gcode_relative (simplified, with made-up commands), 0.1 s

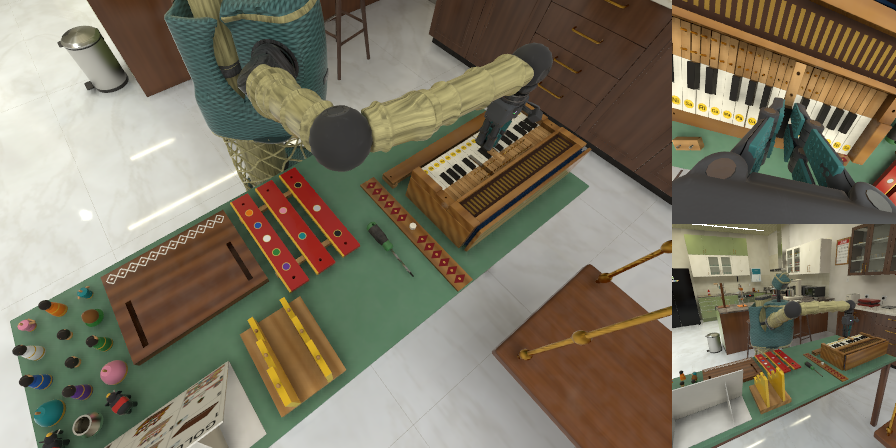R 741 -257 197, 0 0 -100, -64 -77 0, 12. Base. Camera 481 -998 890, -12 47 -87, 97 23 -1

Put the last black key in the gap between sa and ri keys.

G91 G1 X0.2 Y-1.4 Z-8.1 A0.0 B0.0 C0.0 S6.8
